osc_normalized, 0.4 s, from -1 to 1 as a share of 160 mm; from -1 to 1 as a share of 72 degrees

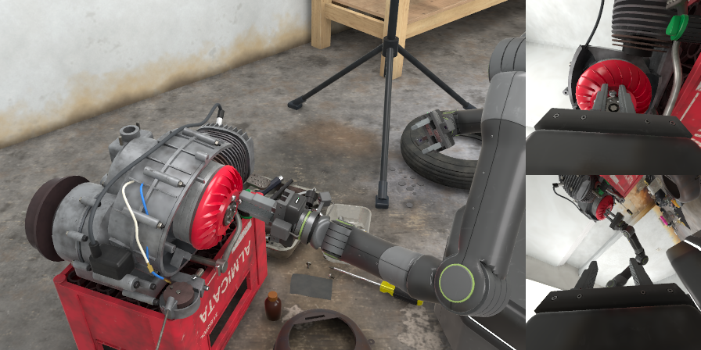R 456 -36 315, -21 95 23, -67 3 -74, 58. L 437 550 408, 86 48 19, 18 6 -98, 19. Camera -333 1043 1117, 67 -47 -58, -60 -80 -4

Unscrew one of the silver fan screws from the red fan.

[0.000, 0.000, 0.000, 0.000, 0.000, 0.000, -0.06, -0.001, 0.001, -0.019, 0.277, 0.160, 0.065, 0.85]
